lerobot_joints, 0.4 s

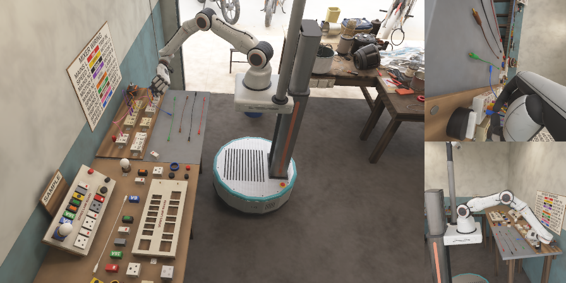R joints 24 63 75 -88 -100 5, 704 -17 64, 61 56 -55, -64 76 6, 0, tips 23 54 154, 26 78 157, 9 64 89, -15 61 80, -32 59 73. Torso joints 584. Base. Camera 201 1439 1132, 6 -70 -71, -100 -8 0
{"j1.pos": 23.8, "j2.pos": 62.9, "j3.pos": 75.3, "j4.pos": -87.7, "j5.pos": -99.9, "j6.pos": 5.3, "grip.pos": 0, "thumb_x.pos": 23.3, "thumb_y.pos": 53.8, "thumb_z.pos": 154.2, "index_x.pos": 26.1, "index_y.pos": 77.8, "index_z.pos": 156.6, "middle_x.pos": 9.1, "middle_y.pos": 63.6, "middle_z.pos": 89.2, "ring_x.pos": -14.8, "ring_y.pos": 61.3, "ring_z.pos": 79.6, "little_x.pos": -31.8, "little_y.pos": 58.9, "little_z.pos": 72.5, "t1.pos": 583.9, "forward.pos": 0.0, "left.pos": 0.0, "turn_left.pos": 0.0}

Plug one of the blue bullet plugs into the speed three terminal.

{"j1.pos": 24.0, "j2.pos": 64.8, "j3.pos": 74.2, "j4.pos": -88.0, "j5.pos": -99.7, "j6.pos": 4.7, "grip.pos": 0, "thumb_x.pos": 29.4, "thumb_y.pos": 83.0, "thumb_z.pos": 136.7, "index_x.pos": 32.1, "index_y.pos": 51.0, "index_z.pos": 137.4, "middle_x.pos": 9.1, "middle_y.pos": 63.6, "middle_z.pos": 89.4, "ring_x.pos": -14.3, "ring_y.pos": 61.7, "ring_z.pos": 79.6, "little_x.pos": -31.2, "little_y.pos": 58.8, "little_z.pos": 72.9, "t1.pos": 583.3, "forward.pos": 0.0, "left.pos": 0.0, "turn_left.pos": 0.0}
